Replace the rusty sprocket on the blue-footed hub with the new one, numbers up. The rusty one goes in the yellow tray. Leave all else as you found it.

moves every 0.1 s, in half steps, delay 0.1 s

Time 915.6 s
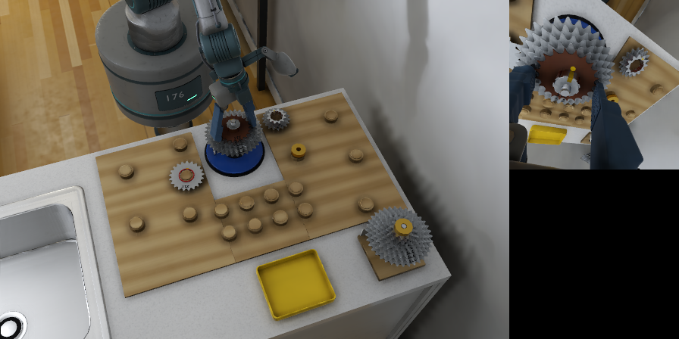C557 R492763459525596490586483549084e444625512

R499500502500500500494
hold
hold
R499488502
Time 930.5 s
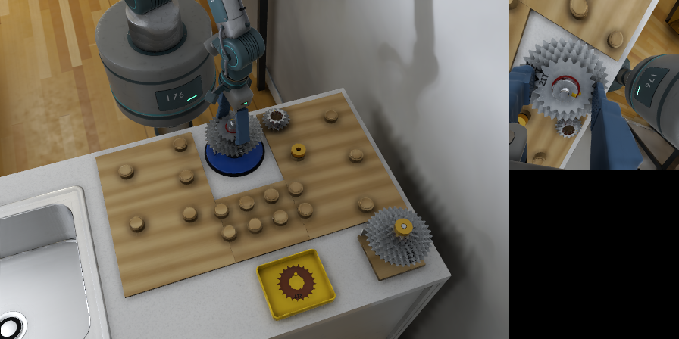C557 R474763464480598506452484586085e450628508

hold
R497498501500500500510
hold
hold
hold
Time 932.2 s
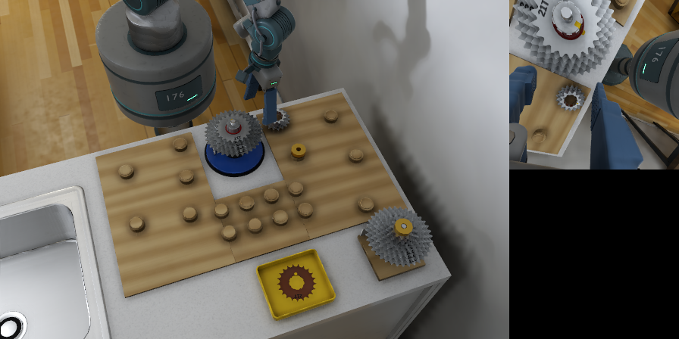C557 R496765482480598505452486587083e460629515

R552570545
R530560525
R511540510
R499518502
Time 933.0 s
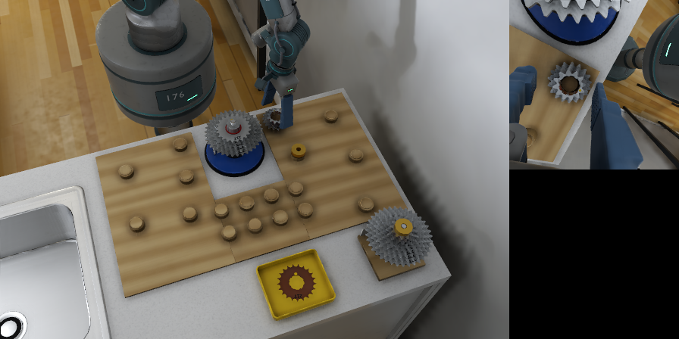C557 R503779488481598505452486587083e472635512

R497510501
R497518501498502499500
R498522499
R497522501
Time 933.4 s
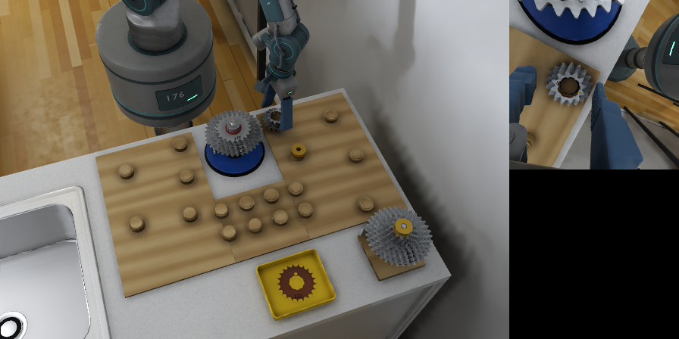C557 R503782488481598505453487587083e474637511

R498516499
R499506497
R498500499
hold
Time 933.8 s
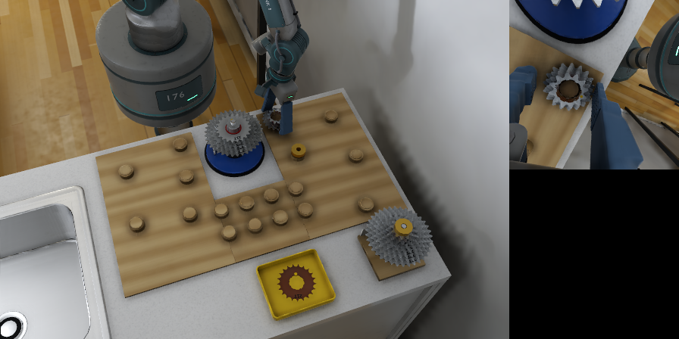C557 R503785488482598504453487587083e476639509

R497498501500500500486
hold
hold
hold
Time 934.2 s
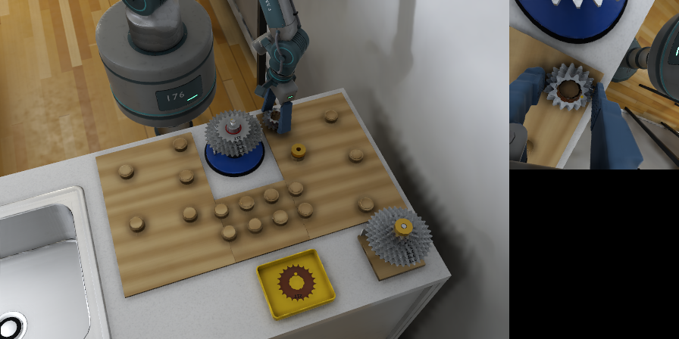C557 R504785488481598504453487587074e476639509

hold
R497498501500500500493
hold
hold
R497488501500500500504
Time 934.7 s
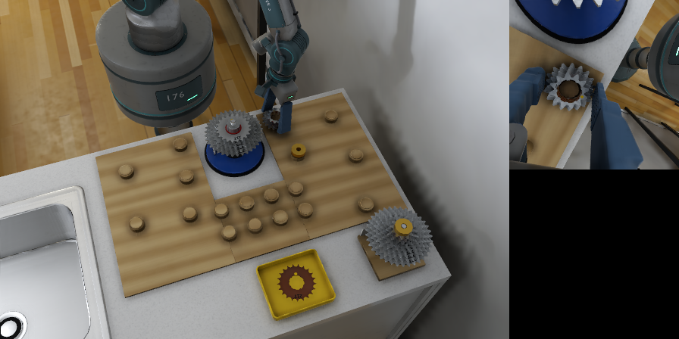C557 R504785488481598504453487587074e476639509

R497476501
R496454500
R493436497
R485416490
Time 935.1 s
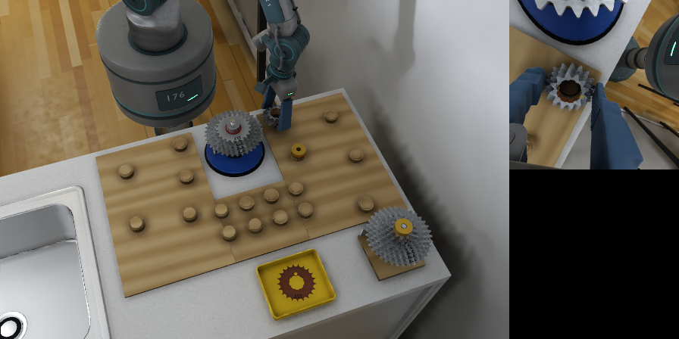C557 R503778488481598504453487587074e470634513

R476406480
R462408469
R450420461
R436434448
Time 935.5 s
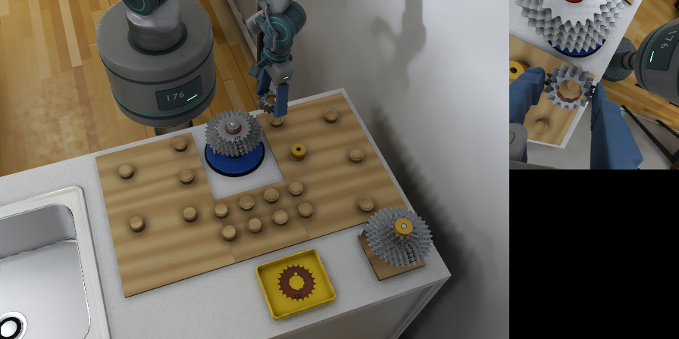C557 R497760482482598505453487587074e455626518

R427448439499498502500
R427464439
R432476443
R444494455
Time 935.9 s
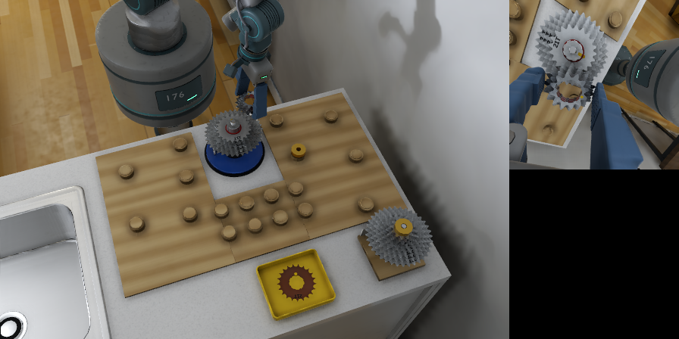C557 R483750470482598505452487587074e445623518

R459512469
R477528482497498501500
R488536492
R495530497
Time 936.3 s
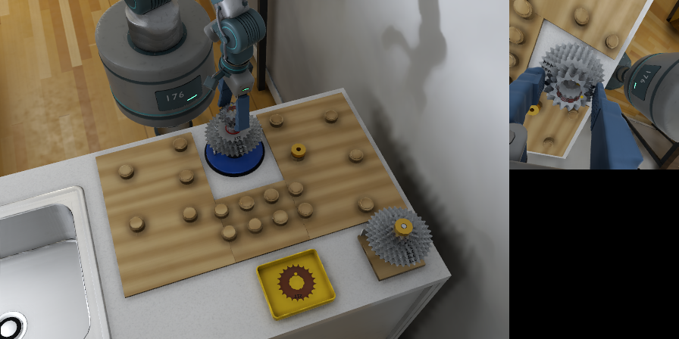C557 R475754463482598504451487586074e445625514

R497520501
R499510502500500500500
hold
hold
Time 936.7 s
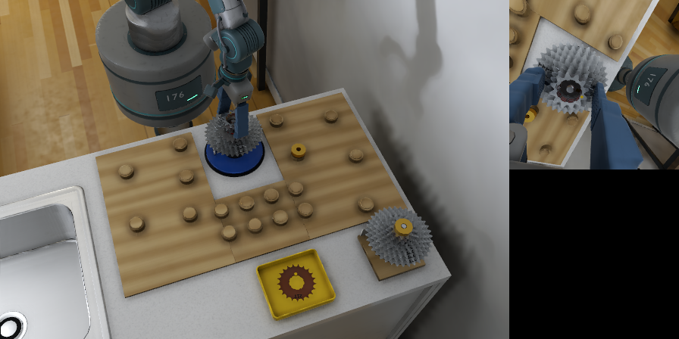C557 R475758463482598504451487586074e447626512

hold
R497500501498500499500
R497506501
R497508501499500497500
R499506502
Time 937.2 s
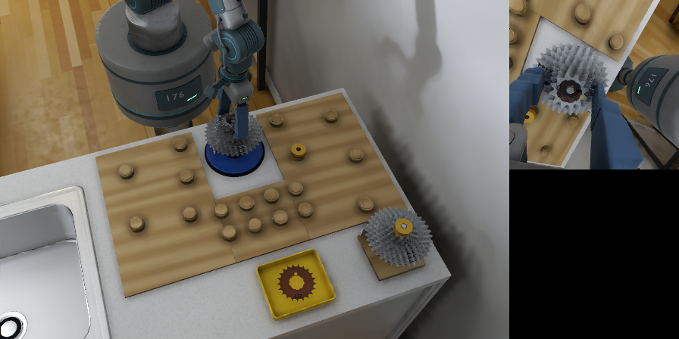C557 R475759463482598504451488586074e447626511

R499502502
R499502502
hold
hold
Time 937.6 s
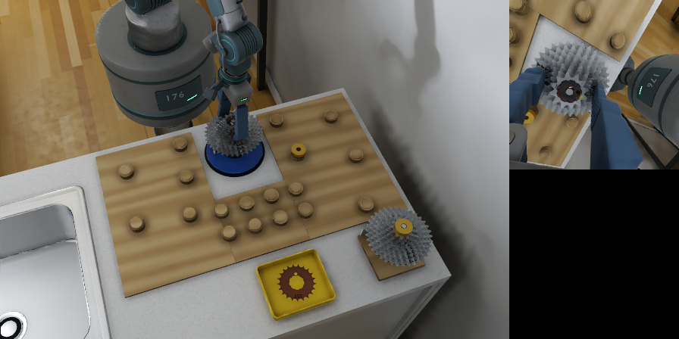C557 R475760463483598504451488586074e448626511

hold
R497502501
R497506501
R497508501
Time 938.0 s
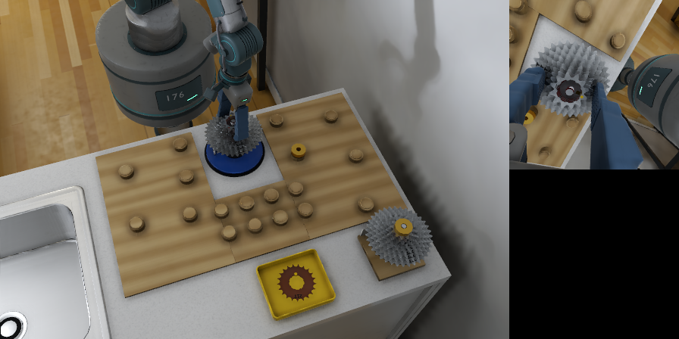C557 R475761463483598504451488586074e448626510

R497508501
hold
hold
hold
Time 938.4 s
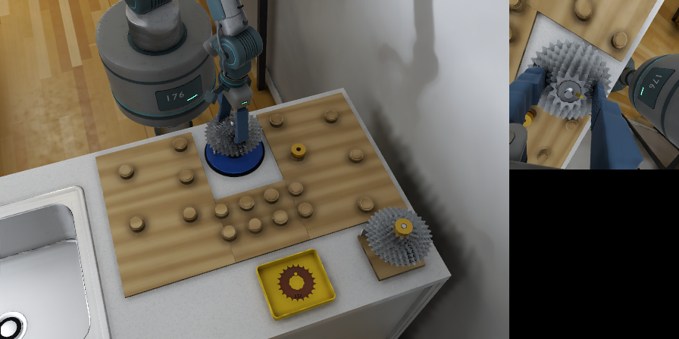C557 R475763463483598504451488586074e449627509

R497498501500500500510
R497498501500500500508
hold
R499498502
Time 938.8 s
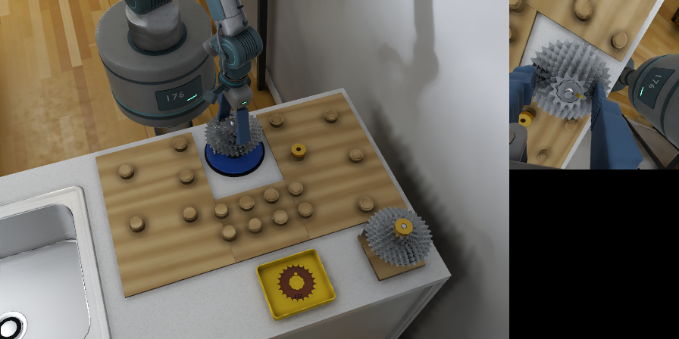C557 R475763463483598504451488586082e449627509

R499492502
R498480504
R497460505
R498442504
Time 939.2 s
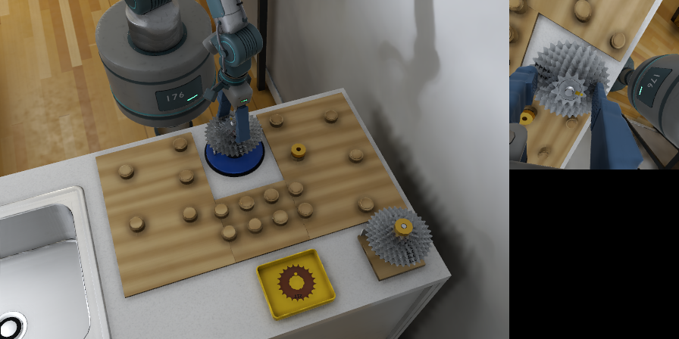C557 R475758463483598504451488586082e447625512

R511444501498500499500
R530464497499500497500
R557490493502498496479
R581512490502496492500
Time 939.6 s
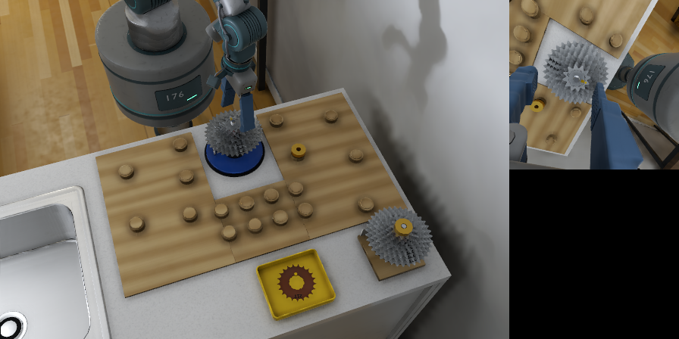C557 R482751463485599503450489586082e446624515

R596530489503498490500
R596538490501498489500
R596546490501496489500
R594550490501496489500
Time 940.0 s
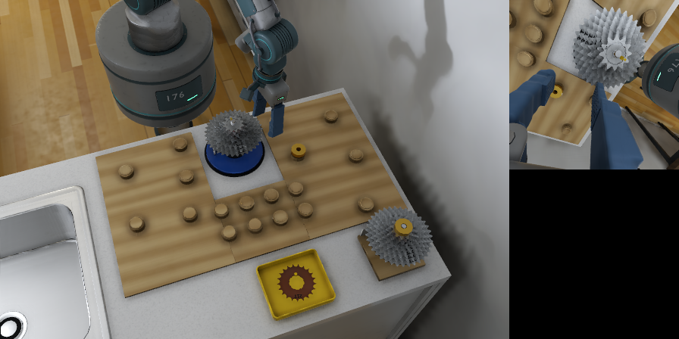C557 R503759460490599505448491585061e459631507

R585558490501498489500
R571566492500500491500
R550562494500500493500
R524548498
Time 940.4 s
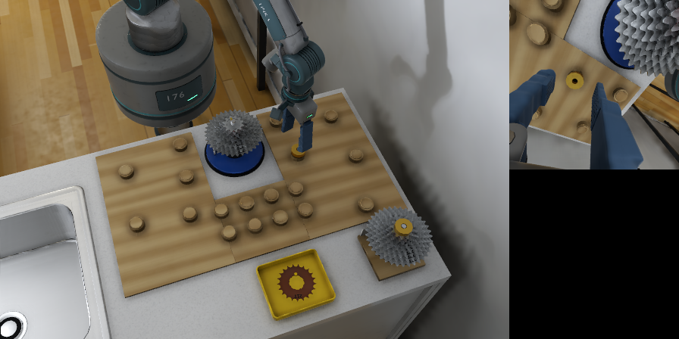C557 R519772458495600506447492584061e472641499

R504528500
hold
R497500501499500497500
hold
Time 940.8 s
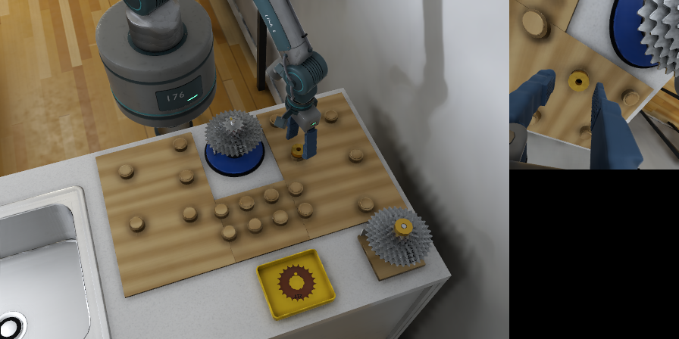C557 R520776458496600505447494584061e473643498

hold
R500516496500498500489
R503534490
R505534491
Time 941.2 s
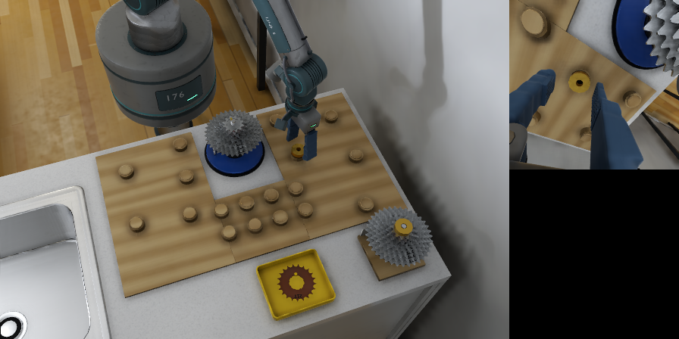C557 R521780457496600505446494584061e475645496

R503522495
R498508499
hold
R497498501
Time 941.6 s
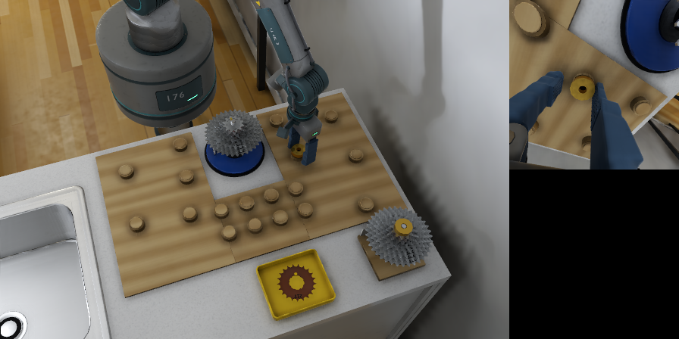C557 R521784456496600505446494584050e477647494

hold
R497498501500500500472
hold
hold
hold
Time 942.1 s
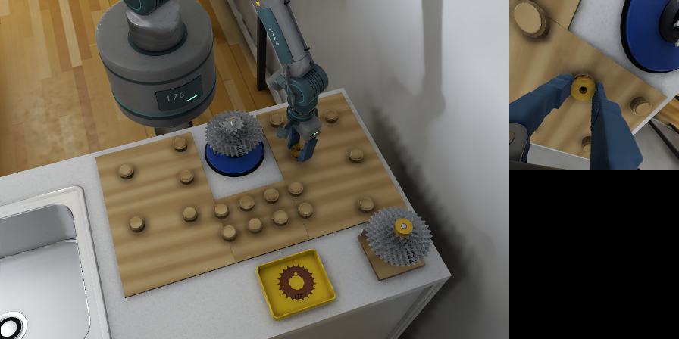C557 R521784456496600505446494584035e477647494

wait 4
R497496501
hold
hold
hold
R497482501
R495462501
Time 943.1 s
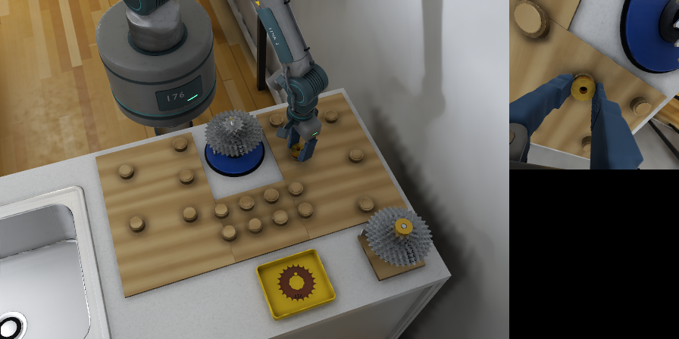C557 R521783456496600505446494584035e476647495

R487434502
R477412503
R460404504
R440410506
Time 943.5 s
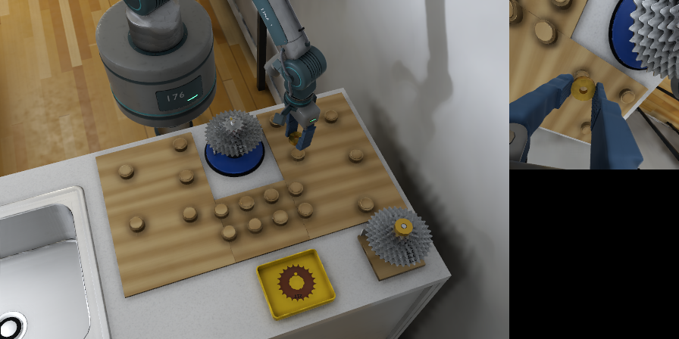C557 R517766456497600505446494584035e467637501

R419426507
R403444509500502500500
R395462511
R392476509
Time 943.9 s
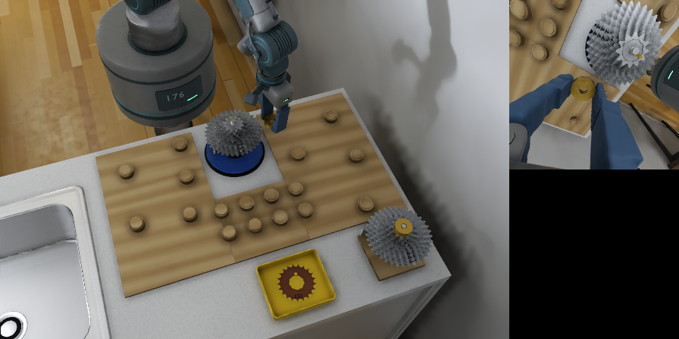C557 R497753458498600505446495584035e451627510

R399488509
R413498508
R443510505
R472516504
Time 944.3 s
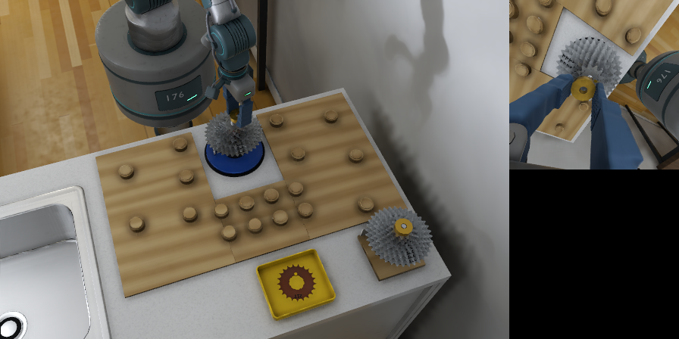C557 R479753459498600505446495584035e442624514

R491512504
hold
R499498502
hold
hold
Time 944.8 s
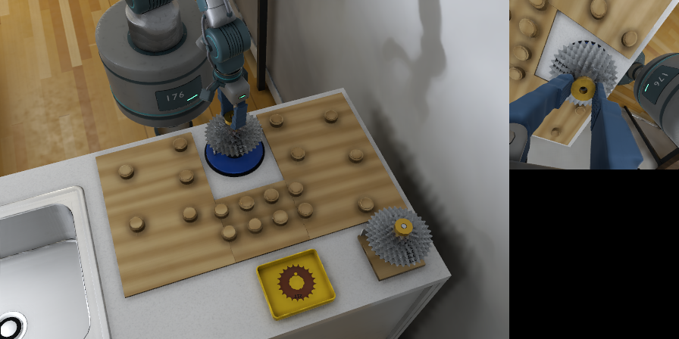C557 R478755459497600505446494584035e443624513

hold
hold
R501500503
hold
R499498502
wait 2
R499502502
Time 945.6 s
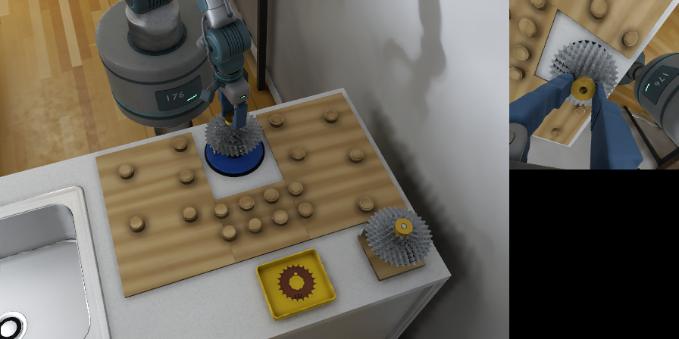C557 R478755459497600505446494584035e443624513

R502506501
R502510501
R499508502
R499508502
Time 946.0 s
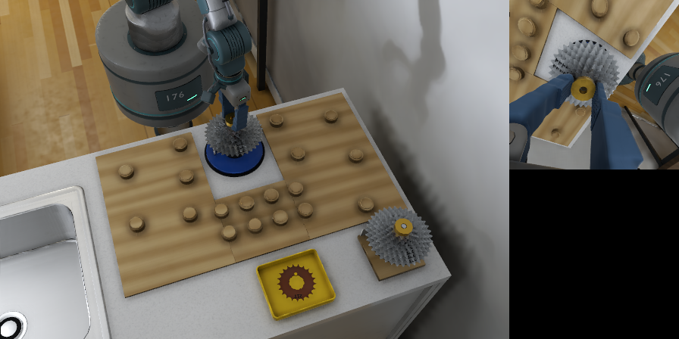C557 R479757459497600505446494584035e444625512

R499506502
hold
hold
R505500503500544500500
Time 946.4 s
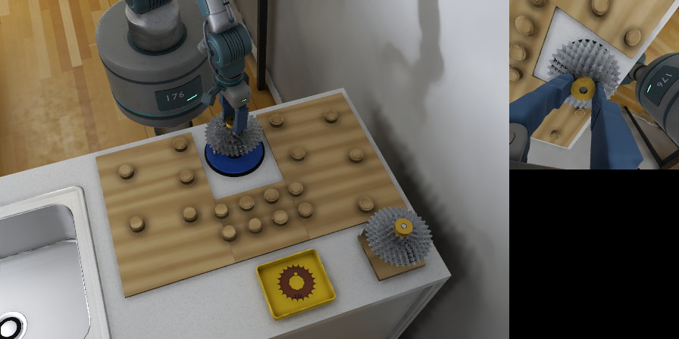C557 R479758460497600505446494584035e444625511

R510500506500588500500
R514500504498604499500
R514500501498606498500
R514500498500606498500
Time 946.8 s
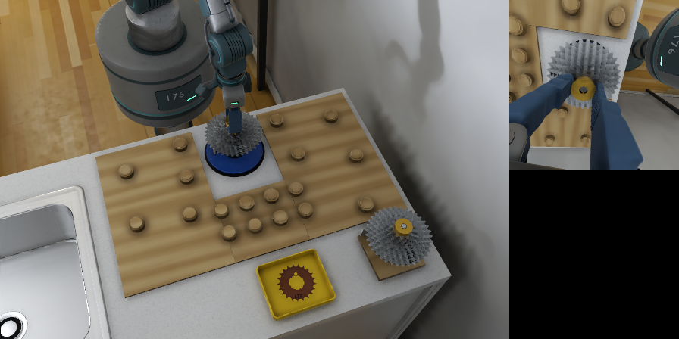C557 R482758460500600506506494600035e445625511

R511500496500606498500
R510500492499606498500
R509500492499600498500
R503500494499562499500
